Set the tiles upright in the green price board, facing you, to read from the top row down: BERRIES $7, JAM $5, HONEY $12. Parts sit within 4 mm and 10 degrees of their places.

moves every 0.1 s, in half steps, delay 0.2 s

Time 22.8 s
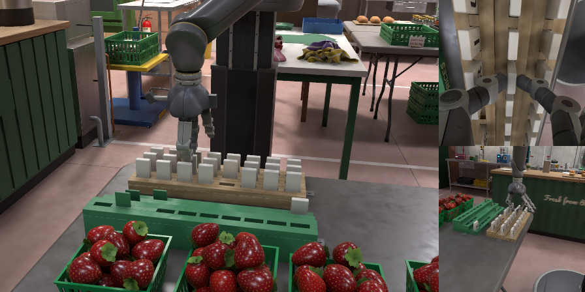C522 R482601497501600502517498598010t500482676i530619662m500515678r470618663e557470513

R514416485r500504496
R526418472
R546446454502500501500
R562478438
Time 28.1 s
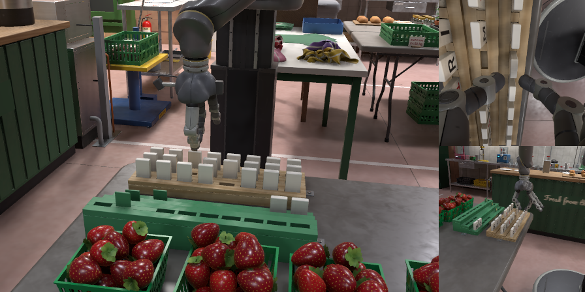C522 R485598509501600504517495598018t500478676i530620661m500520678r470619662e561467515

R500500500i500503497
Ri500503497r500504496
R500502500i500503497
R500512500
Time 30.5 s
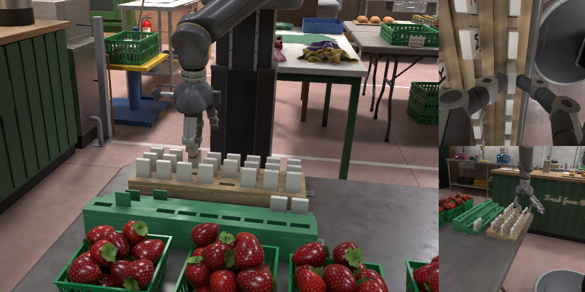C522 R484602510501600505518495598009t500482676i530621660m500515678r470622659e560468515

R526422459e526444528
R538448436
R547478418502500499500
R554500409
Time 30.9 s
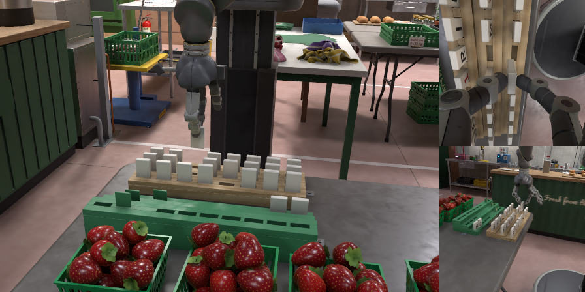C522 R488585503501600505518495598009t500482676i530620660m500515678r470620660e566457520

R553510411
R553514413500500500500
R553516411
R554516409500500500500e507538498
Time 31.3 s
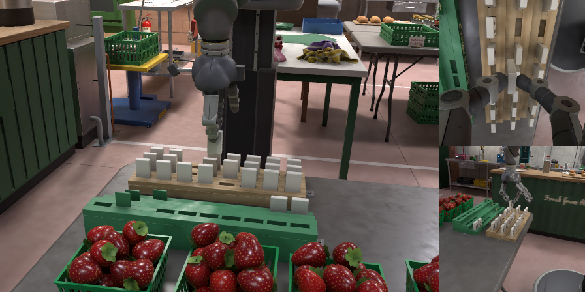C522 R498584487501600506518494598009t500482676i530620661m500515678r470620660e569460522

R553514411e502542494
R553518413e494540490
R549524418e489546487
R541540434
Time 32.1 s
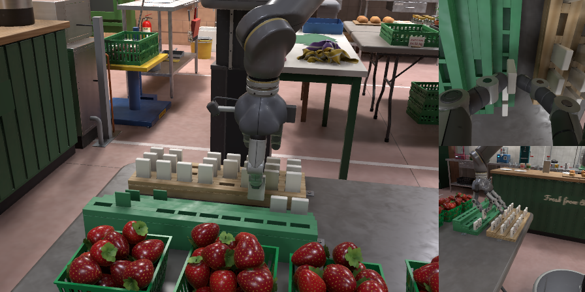C522 R519596452501600508518492598009t500482676i530620661m500515678r470620660e568479518

hold
hold
hold
R500502500
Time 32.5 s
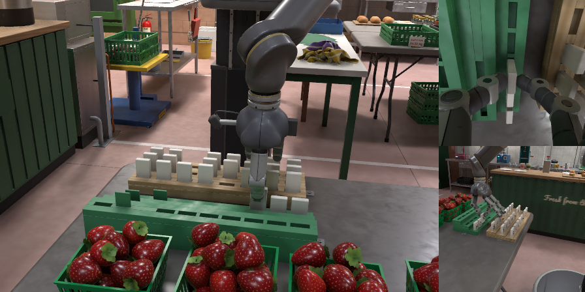C522 R519600451501600507518493598009t500482676i530620661m500515678r470620660e567482518

R500508500
R500514500
R500516500
R500516500
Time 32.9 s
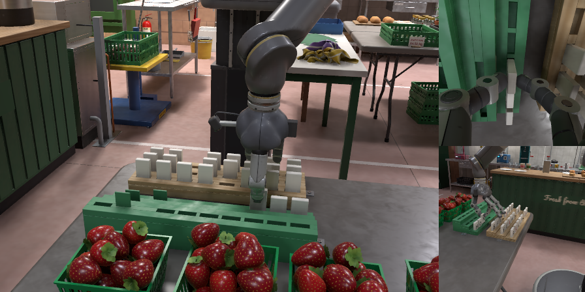C522 R520602451501600506518493598009t500482676i530620661m500515678r470620660e566482518

R498512501
R499506502
R500502500
hold
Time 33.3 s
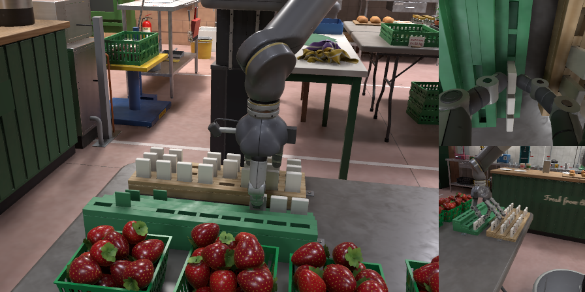C522 R519605451501600506518493598009t500482676i530620661m500515678r470620660e566485517

hold
R500500500
Rt500501500m500499500
Rt500499500m500501500
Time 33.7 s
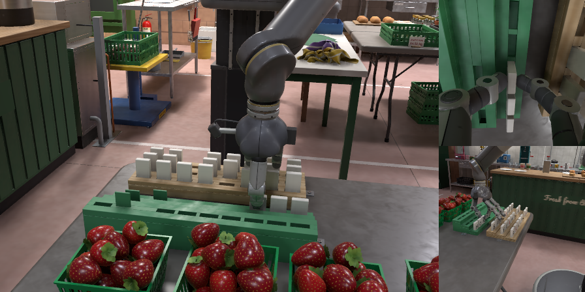C522 R519605451501600506518494598009t500482676i530620661m500515678r470620660e566485517

R500498500t500498500m500502500
R500488500t500496500m500504500
R499474504t500496500
R497458518i500502499m500503500r500502499
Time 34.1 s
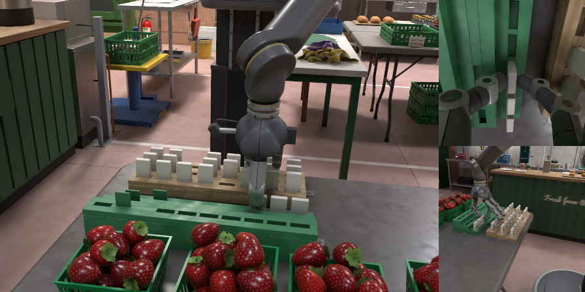C522 R519604451501600506518493598012t500481676i530620661m500516678r470620660e566485517

R496450536t500499500i500503497r500503498
R493458564496500501500i500503497r500503498e542452530
R489474586493500502500r500502498e548454538
R490488591493500502500i500502498e542462536
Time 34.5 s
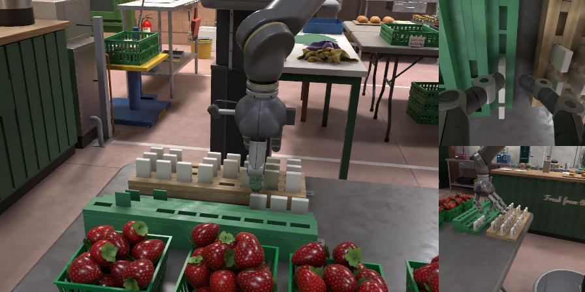C522 R519595457501600505518495598018t500478676i530622659m500520678r470623659e569477519

R491500580494500500500r500501499e531474529
R492512554
R496516528i500501500
R498510508
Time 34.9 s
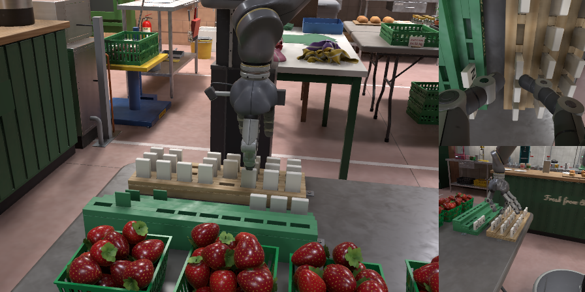C522 R517594476500600499518501598019t500478676i530624657m500520678r470625657e579468528

hold
R500500500
hold
R500502500
R500512500
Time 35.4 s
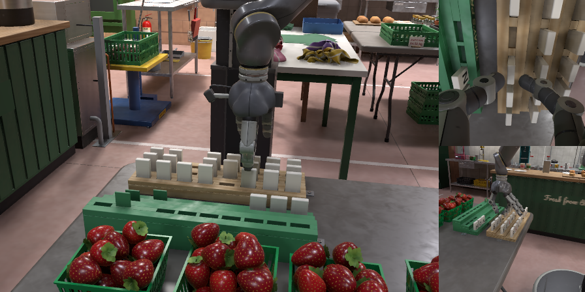C522 R516595477500600500518500598019t500478676i530625657m500520678r470625657e579469528

R500522500
R500526500
R500522500
R499514502
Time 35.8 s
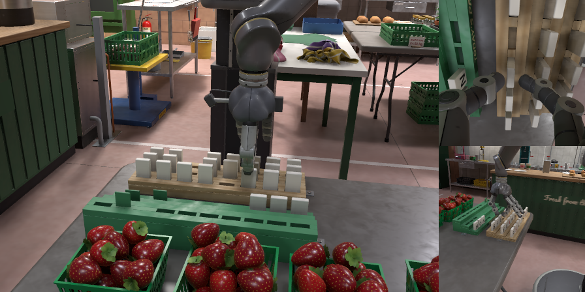C522 R517599477500600500518500598019t500478676i530625657m500520678r470625657e578472527

R500508500
R500504500
hold
R500500500
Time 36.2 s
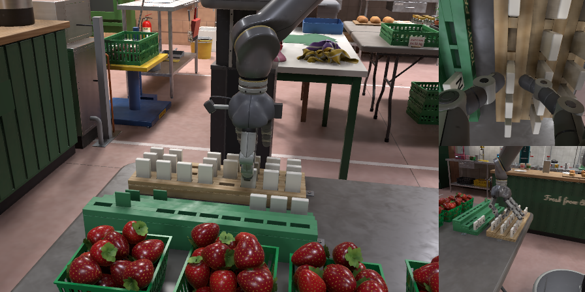C522 R516602477500600500518500598019t500478676i530625657m500520678r470625657e578473526

Rt500505500m500495500
Rm500494500
Rt500506500
Rt500506500m500494500
Rt500501499m500498499
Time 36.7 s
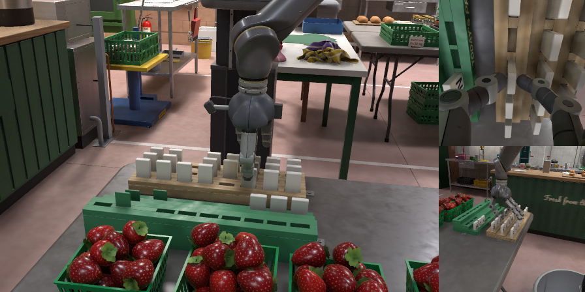C522 R516602477500600500518500598010t500482676i530625657m500515679r470625657e578474526

Ri500499501r500498502
R500498500i500498502m500498498r500497503
R500488500r500497503
R500476500r500497502
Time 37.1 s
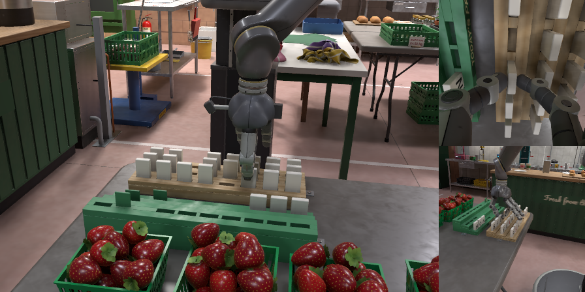C522 R516602477500600500518500598010t500482676i530625657m500515678r470624657e578474526

R499456498
R496442493
R489440470
R482448445e481484486
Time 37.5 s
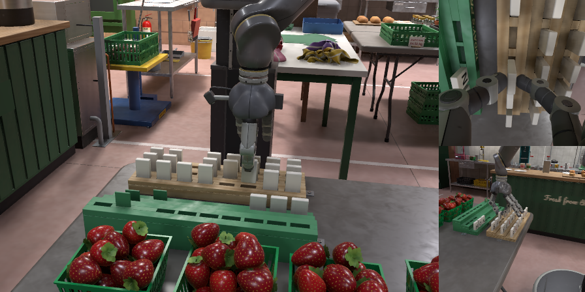C522 R516595476500600500518500598010t500482676i530623659m500515678r470620660e578469527

R475458425e471504476
R475474418e459512466
R478508430
R483540448
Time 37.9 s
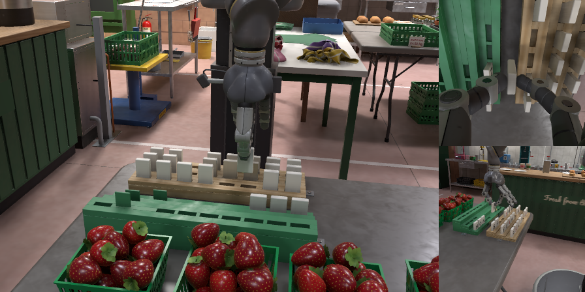C522 R512584464500600500518500598010t500482676i530623659m500515678r470620660e574465525

R491564471
R497570489
R500558500
R501536502
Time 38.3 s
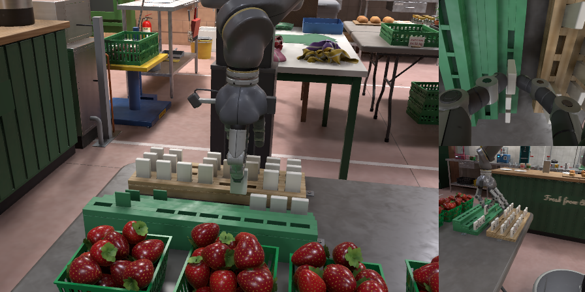C522 R509594454500600501518499598010t500482676i530623659m500515678r470620660e566473518

R500516500
hold
hold
hold
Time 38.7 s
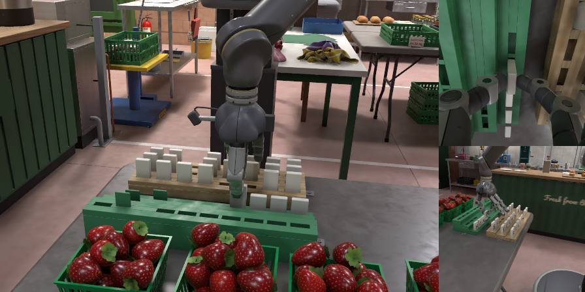C522 R509600454500600500518500598010t500482676i530623659m500515678r470620660e565479517

R499504502
R500508500
R498514499
R498516499
R499516502
